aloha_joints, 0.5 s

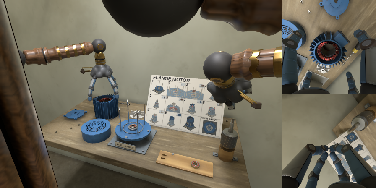R joints 84 87 -120 146 6 -77 -11, 581 -410 288, 78 -26 -57, 12 96 -27, 13, tips 0 -16 179, 17 0 179, 0 16 179, -17 0 179. L joints 51 64 -86 95 65 -96 -61, 701 284 160, 0 0 -100, 22 97 0, 195, tips 0 110 179, 110 0 179, 0 -110 179, -110 0 179. Torso joints 417. Base. Camera -138 -316 569, 85 35 -39, 37 -93 -2
[0.898, 1.124, -1.508, 1.664, 1.126, -1.667, -1.067, 1.00, 0.000, 0.110, 0.179, 0.110, 0.000, 0.179, 0.000, -0.110, 0.179, -0.110, 0.000, 0.179, 1.473, 1.523, -2.101, 2.541, 0.103, -1.342, -0.186, 0.07, 0.000, -0.016, 0.179, 0.017, 0.000, 0.179, 0.000, 0.016, 0.179, -0.017, 0.000, 0.179, 0.417, 0.000, 0.000, 0.000]

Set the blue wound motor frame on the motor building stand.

[0.897, 1.105, -1.525, 1.643, 1.105, -1.645, -1.084, 1.00, 0.000, 0.110, 0.179, 0.110, 0.000, 0.179, 0.000, -0.110, 0.179, -0.110, 0.000, 0.179, 1.472, 1.523, -2.100, 2.540, 0.104, -1.342, -0.186, 0.07, 0.000, -0.016, 0.179, 0.017, 0.000, 0.179, 0.000, 0.017, 0.179, -0.017, 0.000, 0.179, 0.417, 0.000, 0.000, 0.000]
